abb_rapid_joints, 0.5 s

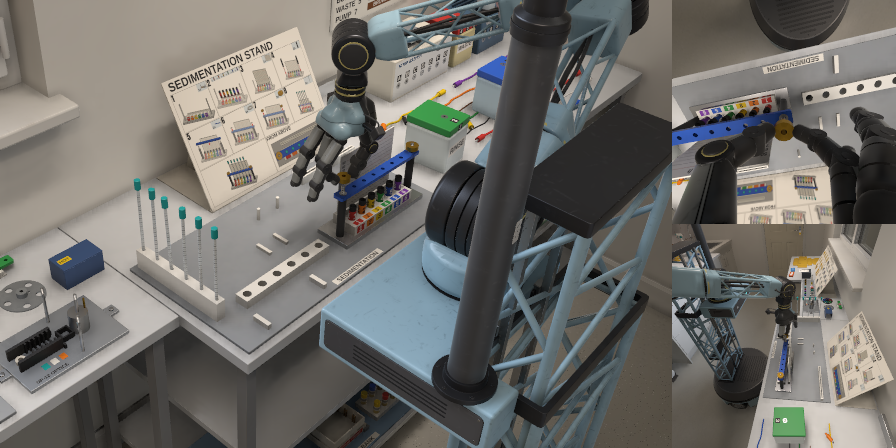R joints 87 66 84 131 -74 71 -35, 486 -202 962, -1 1 -100, 26 97 0, 22, tips 0 -24 175, 30 95 176, 0 22 178, -30 95 176. Torso joints 543. Camera -419 969 1952, 49 -63 -60, -76 -65 6
MoveAbsJ [87.0,66.0,84.4,131.1,-74.2,70.6,-35.0], vmax, fine, tool0;
g_MoveTo 22.1;
Set_thumb [0.0,-23.9,175.5];
Set_index [30.3,94.6,176.3];
Set_middle [0.0,21.5,178.0];
Set_ring [-30.3,95.1,176.4];
Set_torso [543.0];

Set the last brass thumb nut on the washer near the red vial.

MoveAbsJ [86.6,66.5,83.0,131.4,-75.5,69.9,-34.5], vmax, fine, tool0;
g_MoveTo 7.6;
Set_thumb [0.0,-13.1,172.4];
Set_index [30.3,95.0,176.4];
Set_middle [0.0,3.6,171.4];
Set_ring [-30.3,95.8,176.0];
